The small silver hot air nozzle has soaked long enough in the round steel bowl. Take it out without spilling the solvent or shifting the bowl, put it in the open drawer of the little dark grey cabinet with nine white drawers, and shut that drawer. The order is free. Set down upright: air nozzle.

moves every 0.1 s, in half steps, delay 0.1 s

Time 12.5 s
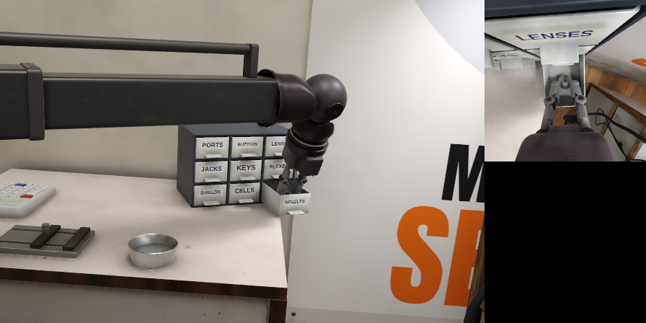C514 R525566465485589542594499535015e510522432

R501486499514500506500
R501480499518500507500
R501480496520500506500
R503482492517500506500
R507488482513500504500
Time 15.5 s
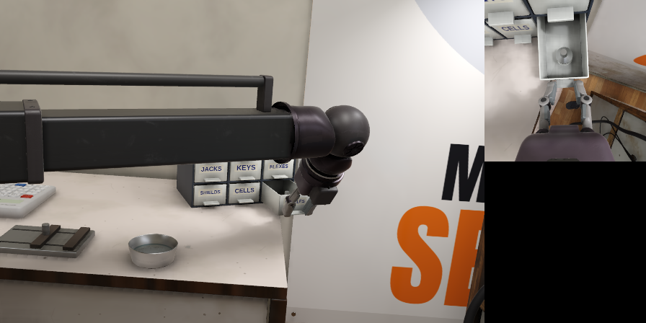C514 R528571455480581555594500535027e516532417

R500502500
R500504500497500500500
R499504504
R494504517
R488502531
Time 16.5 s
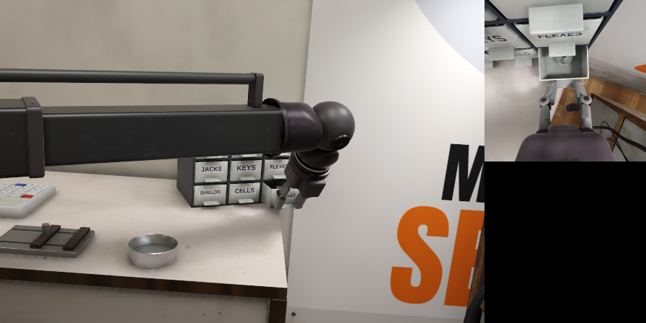C514 R524572465480582554594500535027e512532426

R488504531
R491504523
R493504518497498500500
R494504514
R496504513
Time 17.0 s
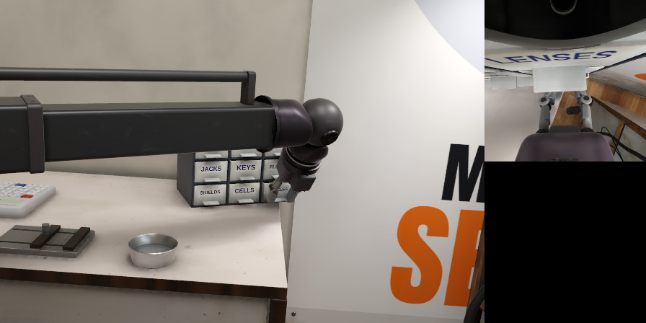C514 R522571472480582554594500535027e510532433

R497504511
R496504510
hold
R497504508
hold
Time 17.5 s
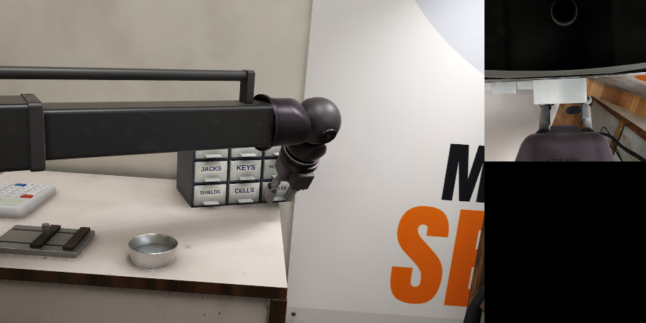C514 R521571473480582554594500535027e510532434

hold
R499502504501500501500
R500500503501500501510
R500500503501500501508
hold
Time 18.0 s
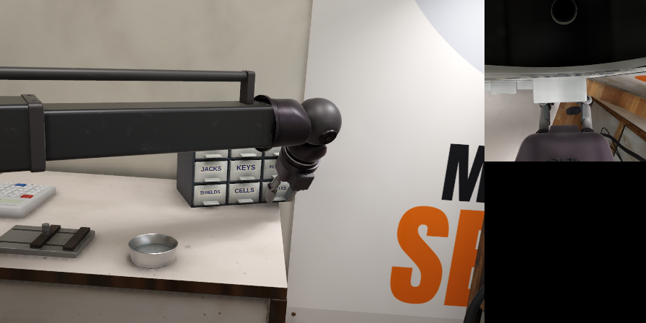C514 R522572473480582554594500535029e510532433

R499498499
R500498497
R506496489504500501500
R510492476507498502500
R515490461510498504500
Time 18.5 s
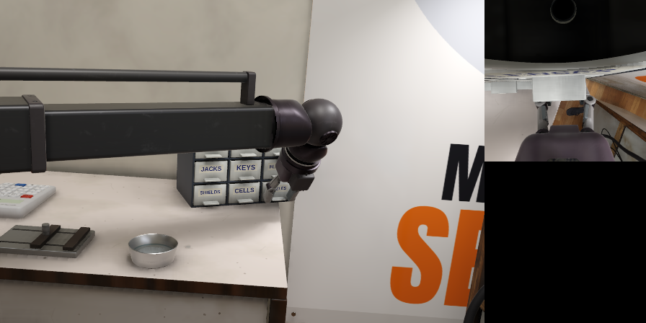C514 R522571472479581555594500535035e510532432

R518488452510500504535
R516488456510500504500
R512490469508500503500
R509496483
R503498494
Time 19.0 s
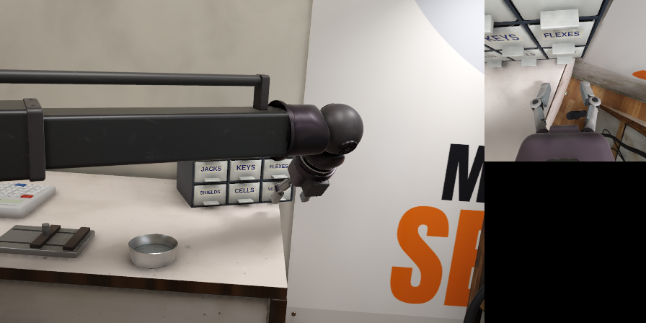C514 R526568462476575562593500536051e515532420

hold
hold
hold
hold
R500494500
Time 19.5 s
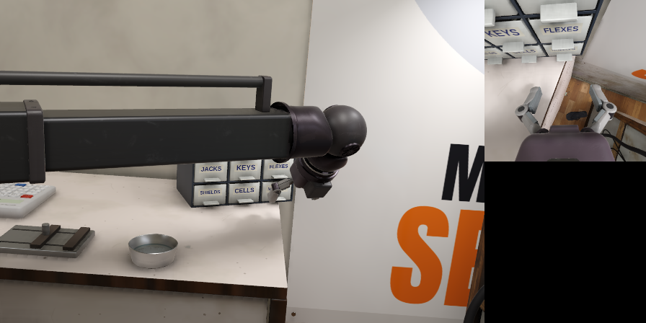C514 R526568461476575562593500536070e515532419

R500482500e500482500
R500466500e500468500
R500452500e501458499
R500444500e501454496
R500442500e501454496
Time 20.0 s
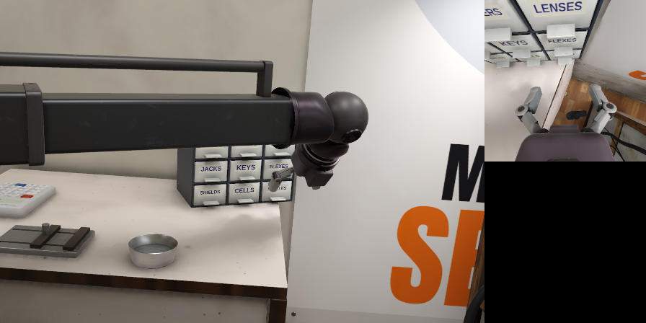C514 R526562461476574562593500536070e515526419

R500444500e501456496
R500448500e500456500
R500458500e499456504
R500472500e499468504
R500490500
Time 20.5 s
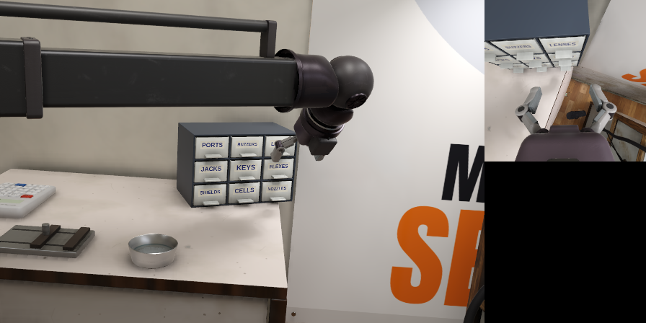C514 R526549461476574563593500536070e515513419

hold
hold
hold
hold
hold
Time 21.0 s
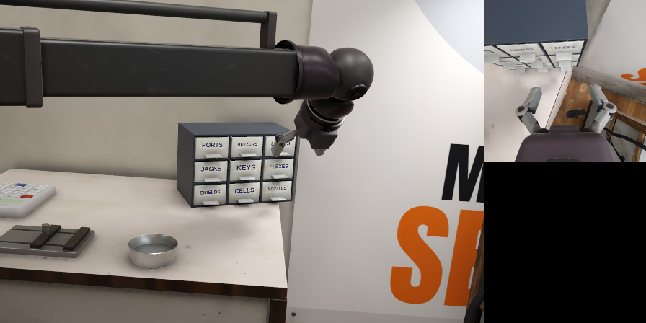C514 R526548461476575562593500536070e515512419

hold
hold
hold
hold
hold
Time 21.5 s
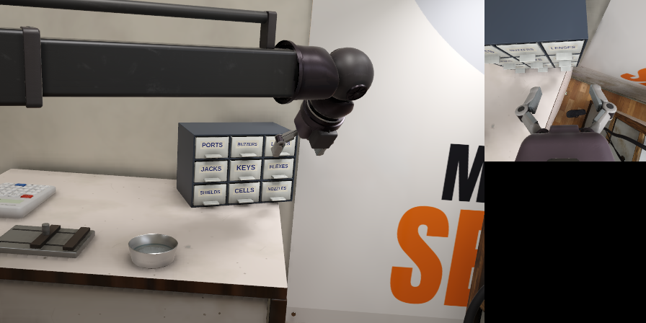C514 R526548461476575562593500536070e515512419

hold
hold
hold
hold
hold
